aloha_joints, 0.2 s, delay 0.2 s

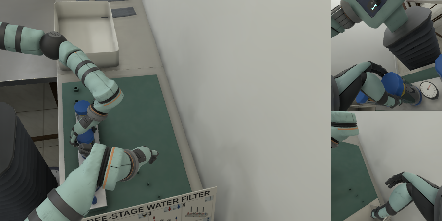R joints 82 79 -61 96 116 -75 32, 537 -282 360, 0 0 -100, 89 46 0, 66, tips 13 0 105, 18 79 105, 3 78 105. L joints 79 14 -62 65 147 -113 -49, 401 -73 190, 0 1 -100, 88 48 0, 58, tips 14 -3 104, 18 -74 106, 4 -74 106. Torso joints 339. Base. Camera 462 -525 985, 25 53 -81, 96 -24 14
[1.379, 0.238, -1.080, 1.138, 2.558, -1.971, -0.849, 0.72, 0.014, -0.003, 0.104, 0.018, -0.074, 0.106, 0.004, -0.074, 0.106, 1.425, 1.374, -1.059, 1.670, 2.023, -1.315, 0.556, 0.82, 0.013, 0.000, 0.105, 0.018, 0.079, 0.105, 0.003, 0.078, 0.105, 0.339, 0.000, 0.000, 0.000]

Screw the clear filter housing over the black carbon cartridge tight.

[1.264, 0.460, -1.081, 1.571, 2.043, -1.373, -0.232, 0.82, 0.013, 0.000, 0.104, 0.018, -0.078, 0.106, 0.004, -0.078, 0.106, 1.422, 1.375, -1.059, 1.669, 2.023, -1.312, 0.553, 0.83, 0.013, -0.001, 0.104, 0.018, 0.079, 0.105, 0.003, 0.079, 0.105, 0.339, 0.000, 0.000, 0.000]
